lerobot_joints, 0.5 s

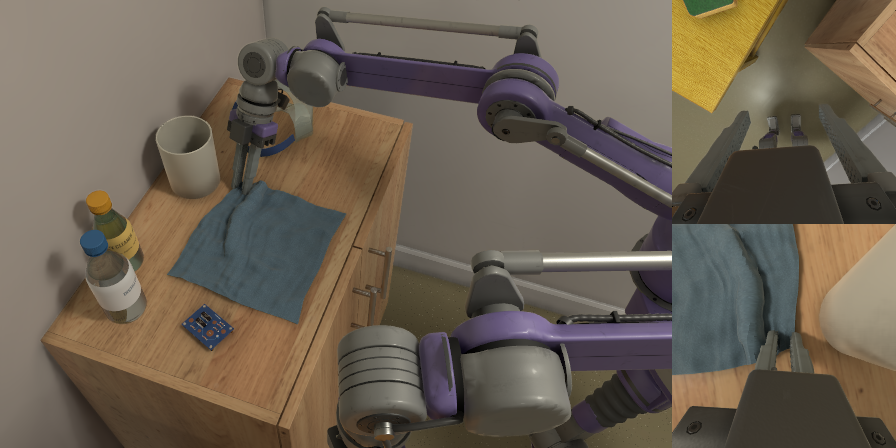R joints 46 64 95 31 81 -80, 541 -641 816, 35 23 -91, 52 -86 -2, 13. L joints -21 37 81 -3 82 21, 564 -45 975, 0 0 -100, 0 -100 0, 80. Torso joints 271. Camera 680 132 1686, -24 -56 -79, -92 38 1
{"right_j1.pos": 45.9, "right_j2.pos": 64.1, "right_j3.pos": 94.6, "right_j4.pos": 30.9, "right_j5.pos": 80.6, "right_j6.pos": -80.5, "right_grip.pos": 17, "left_j1.pos": -20.9, "left_j2.pos": 37.5, "left_j3.pos": 81.4, "left_j4.pos": -3.1, "left_j5.pos": 82.0, "left_j6.pos": 21.1, "left_grip.pos": 100, "t1.pos": 271.1}

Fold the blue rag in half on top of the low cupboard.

{"right_j1.pos": 45.6, "right_j2.pos": 63.3, "right_j3.pos": 96.0, "right_j4.pos": 30.5, "right_j5.pos": 81.1, "right_j6.pos": -80.3, "right_grip.pos": 0, "left_j1.pos": -21.0, "left_j2.pos": 37.7, "left_j3.pos": 81.2, "left_j4.pos": -3.1, "left_j5.pos": 82.0, "left_j6.pos": 21.2, "left_grip.pos": 100, "t1.pos": 270.8}
